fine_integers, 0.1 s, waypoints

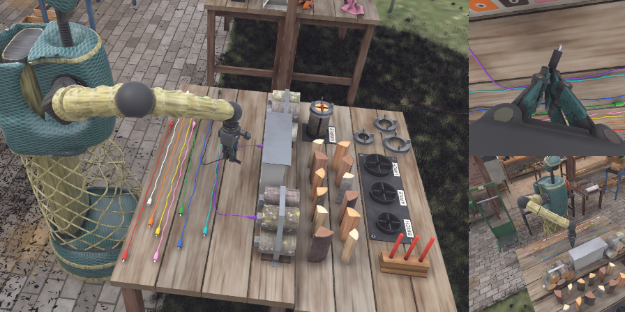R 723 -226 114, 1 -2 -100, -48 -88 1, 6. Base. Camera 711 -1627 1405, 2 74 -68, 100 2 5
72314,-22640,11400,30323,-7725,282,560,0,0,0

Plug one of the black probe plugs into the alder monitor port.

75277,-20584,9400,31164,-3707,371,0,4,0,2
